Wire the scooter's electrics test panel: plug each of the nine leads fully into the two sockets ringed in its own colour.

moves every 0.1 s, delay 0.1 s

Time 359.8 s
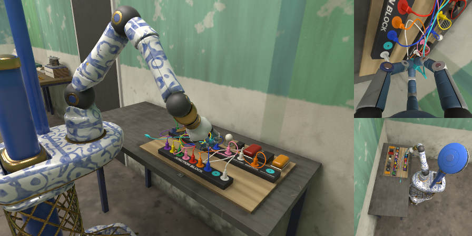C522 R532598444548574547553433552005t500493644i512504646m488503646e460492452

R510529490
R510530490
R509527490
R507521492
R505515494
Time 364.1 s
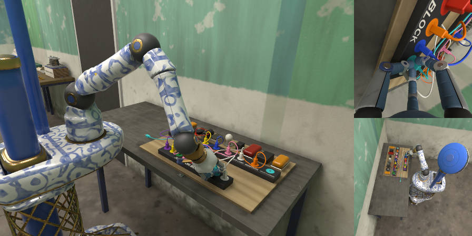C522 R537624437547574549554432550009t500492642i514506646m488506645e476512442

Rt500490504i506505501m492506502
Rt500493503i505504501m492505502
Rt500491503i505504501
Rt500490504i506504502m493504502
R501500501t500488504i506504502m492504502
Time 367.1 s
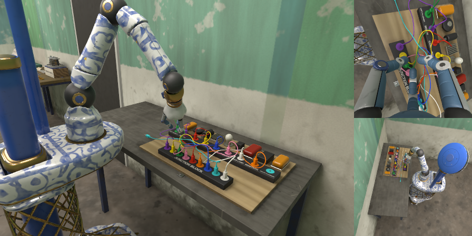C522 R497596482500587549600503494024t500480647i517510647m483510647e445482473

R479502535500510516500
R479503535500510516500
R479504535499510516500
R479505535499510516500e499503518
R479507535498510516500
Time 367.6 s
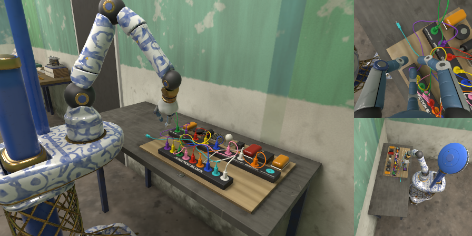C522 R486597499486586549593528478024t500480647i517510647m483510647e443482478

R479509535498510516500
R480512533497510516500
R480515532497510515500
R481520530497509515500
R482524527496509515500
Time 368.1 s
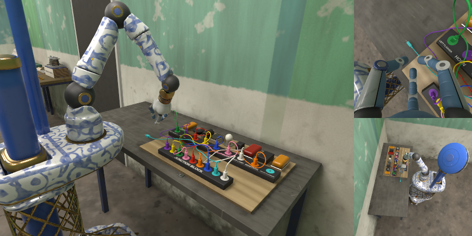C522 R475604517470583548576551459024t500480647i517510647m483510647e445486488

R485529522496509515500
R488533517496509515500
R492532511496508512500
R495527508497505508500
R496518504
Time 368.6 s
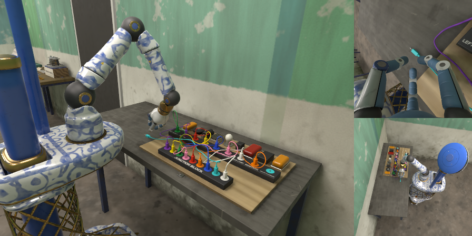C522 R468619526457577547554564445024t500480647i517510647m483510647e456498500

R498508502500501501500
hold
hold
R496504504
R492509508500499500500
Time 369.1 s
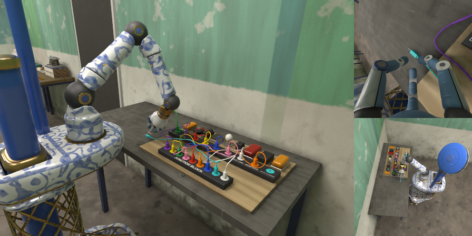C522 R467623527456576547552564444024t500480647i517510647m483510647e459502502

R491511510
R491511510500498499500
R490511510
R491510509500499500500
R494509506
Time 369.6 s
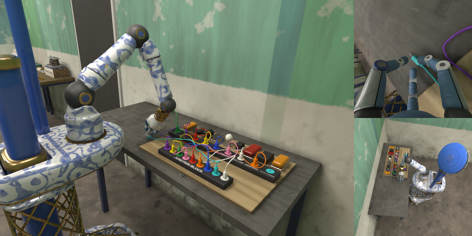C522 R462629532455577546553564445024t500480647i517510647m483510647e460505506

R498508502e502507506
R499506501
R499504501
R499503501
hold
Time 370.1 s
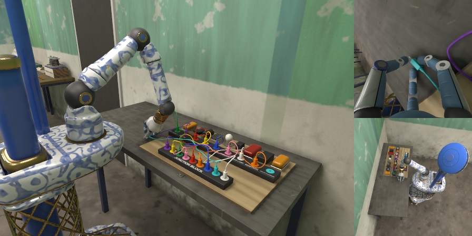C522 R461632533455577546553564445024t500480647i517510647m483510647e461508508

hold
Ri500501500
Rt500503500i497499500m502499500
R500502499t500505500i495498500m504498500
R500504499500501500500t500505500m504498500
R500504499t500505500i495498500m504499500
Rt500505500i496499501m504500501
R499503500t500501500i499502500m501502500
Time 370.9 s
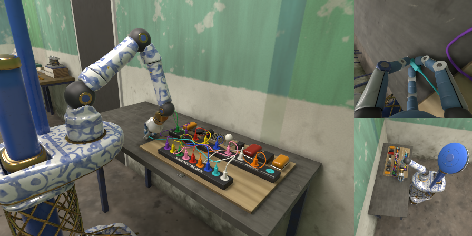C522 R461633533455577546553564445013t500485647i513505646m486505646e461509508

Rt500503498i494500497m505500498
R499503501t500508495i489497493m511498494
Rt500511494i485495492m514496493
hold
hold
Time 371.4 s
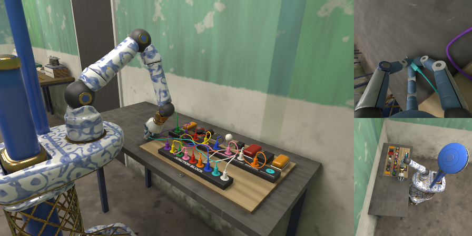C522 R461634533455577546553564445009t500488645i512503645m488503645e462509509

R501491499t500508496i486496493
R501480498500500499500
R502469498501498496500t500505497m514496492
R503462497502496493500i485495492
R505454495503495490500t500504498m515495492
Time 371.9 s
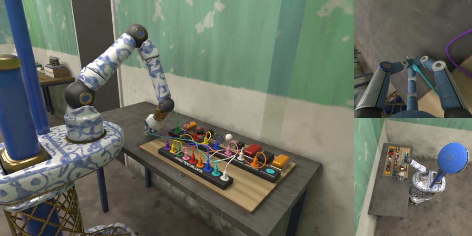C522 R461626532457578546555563445007t500491644i511504645m488504645e457503506

R507449491503494488500
R512449487503493487500m515496493
R518453482502492487500
R526459475502492487500i485496492m515496492
R532467469502492486500
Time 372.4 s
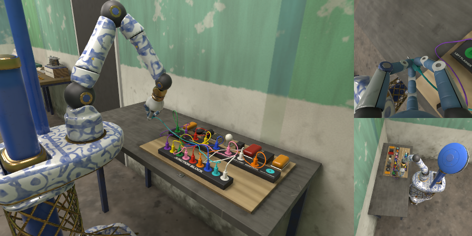C522 R467601527470583546574551456007t500491644i511504645m488504645e439484490

R536478465501492486500
R538486464501492486500i484496492
R540493463501492487500
R541498462500492486500
R541500462500492486500m516497492e517507499
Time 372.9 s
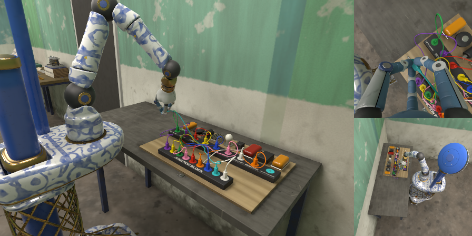C522 R489590507486588546591530471007t500491644i511504645m488504645e439481480

R540500462500491486500t500503499
R540500462499492486500
R540500462499492486500i483496491
R540500462499492486500
R540500462498492486500
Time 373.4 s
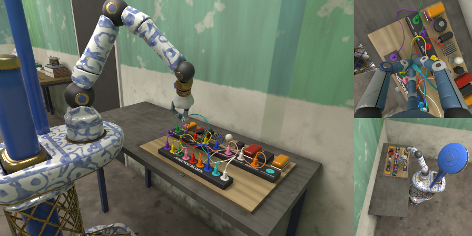C522 R511590487501589545599506486007t500491644i511504645m488504645e450486477

R540500462498492485500i483497491m516497491
R540500463498492485500
R540500463497492486500
R540500463497492486500
R540500463497492486500
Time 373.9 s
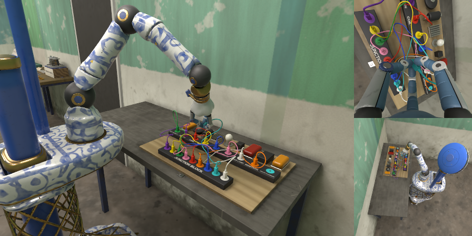C522 R531590469515589543598483500007t500491644i511504645m488504645e460491471

R540500463497493486500t500502499e522518483
R541500464496493486500e521520482
R542501465496493485500e520522480
R544502467496493485500m517497491
R546502471496493486500
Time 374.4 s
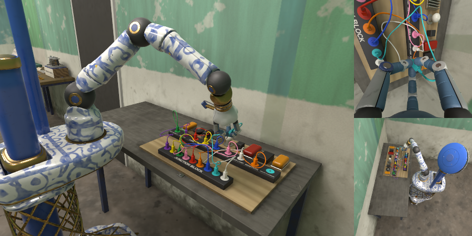C522 R553590449531586542590460516007t500491644i511504645m488504645e471502461

R549504478495493486500
R551506486495493485500i483497491
R552511499495493485500
R549518509494493486500t500501499
R539528512494494486500
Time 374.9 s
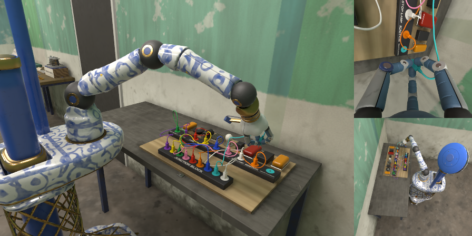C522 R582594439547579540572440534007t500491644i511504645m488505645e484525449

R526536510495495488500
R514536506497498492500t500501500
R506533503
R502526502
R500519501
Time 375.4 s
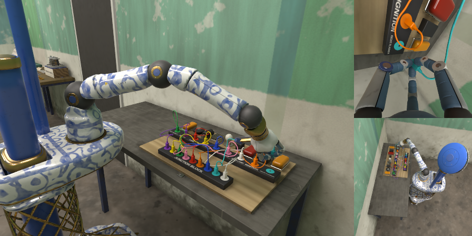C522 R592610442555575538561434543007t500491644i511504645m488505645e488535448

R500510501
hold
Rt500507496i485494492m514494493
hold
R500500500
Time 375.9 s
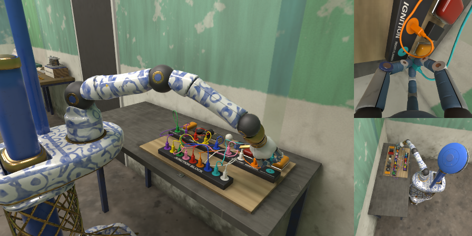C522 R592615442555575538561433542006t500492644i511504645m488504645e489538448

R500505500501500499500
R500510499502500499500
R500511499
R500509499501500500500
R500506500
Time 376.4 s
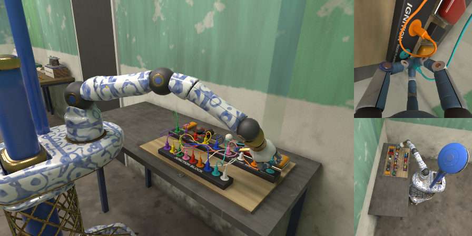C522 R592619442556573539561432541006t500492643i511504645m488504645e489540446

R500505500
R500506500
R500507500
R500505500
hold
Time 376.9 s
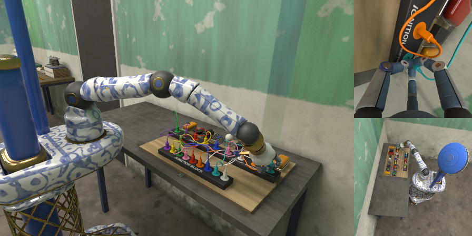C522 R592622442556573539561432541006t500492643i511504645m488504645e489542446

hold
R500505501t500513493i476489484m523489485
R500508501t500522485i466483470m534483471e503507503
R501509501499499501500t500523483i464482467m536482468
R502509502498499502500i465482468
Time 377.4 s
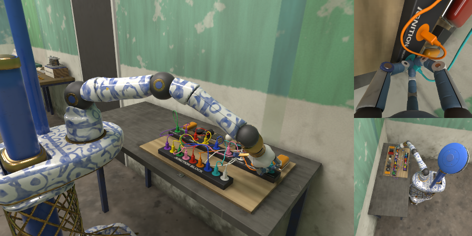C522 R592623442556573539561432541003t500494643i511504645m489504645e489544446

R502512503498500503500t500521485i466483470m534483470
R502513504498500503500
R502511503499500503500t500520485i465482468m535482468
R502509502499500503500
R502505502
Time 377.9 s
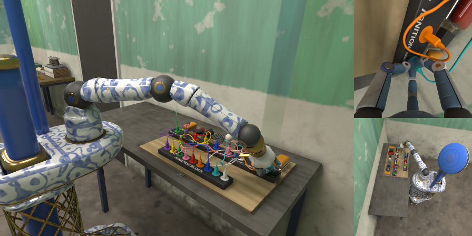C522 R592625442553576537563436543002t500497641i511504645m489505645e490547447

R501501502
R501500502
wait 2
Rt500517488i467484472m532484473
R501500502t500505496i481492487m519492487
Rt500490504i499502499m501502499
Rt500485505i506507502m494506502
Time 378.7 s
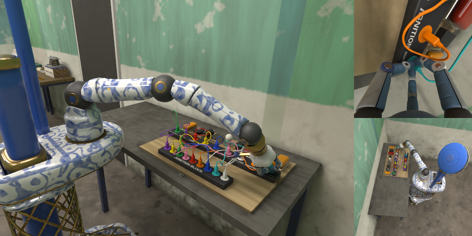C522 R592625442551578537564437544003t500496641i511503645m489504645e490546448

R500501501t500483506i507508502m494507502
Rt500487504i507508502m494507502
Rt500487504i506505501m497504501
Rt500486504m499501500
Rt500485505m501499500
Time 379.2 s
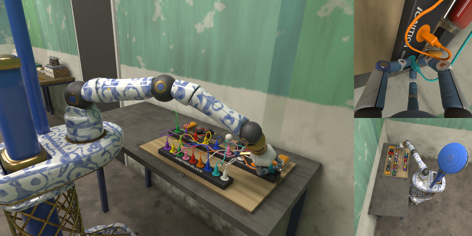C522 R593624442552577537564437544022t500486644i518511647m482511647e490546448

Rt500485505
R499503499t500484505i501500500
Rt500483506i500499500
R499502499t500483506
R498501499t500482506i499498500
R498498498t500482506
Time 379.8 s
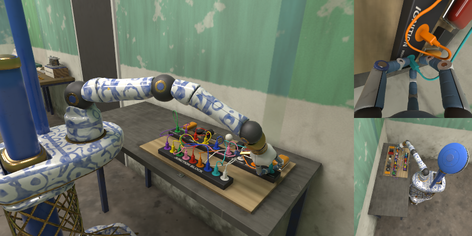C522 R593623442552577537564436543024t500483645i519512647m483510647e490546448

R497493498i499498500
R497486498t500484504i499499500
R495480498t500489503
R493471498t500498500
R490465500t500511497
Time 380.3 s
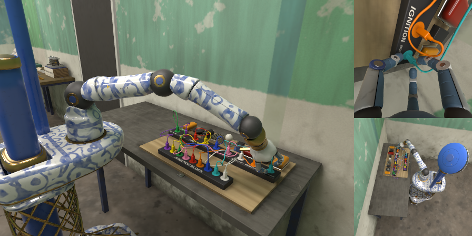C522 R591618441552577537564437543033t500466650i517510647m483510647e489540448

R487462502t500514496
R484460505
R482461507
R481466508
R483472508t500501500e486472512
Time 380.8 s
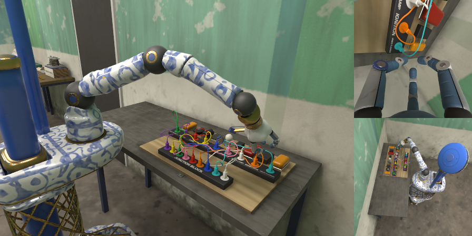C522 R583596443552577537564436543025t500479647i517510647m483510647e481517453

R487478507e489480511
R491485504
hold
hold
hold
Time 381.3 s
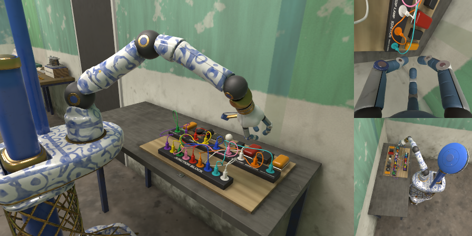C522 R578588446552577537564437543024t500480647i517510647m483510647e478510456

R500500500
hold
hold
hold
hold
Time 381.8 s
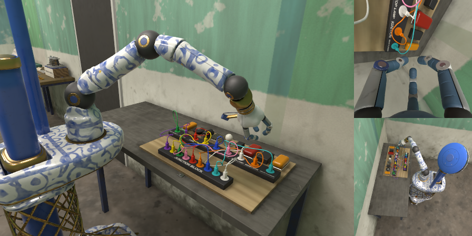C522 R578588446551577537564437544024t500480647i517510647m483510647e478511456

hold
hold
hold
hold
hold
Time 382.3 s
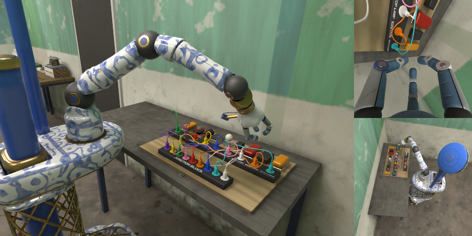C522 R578588446551577537564437544024t500480647i517510647m483510647e478511456

done
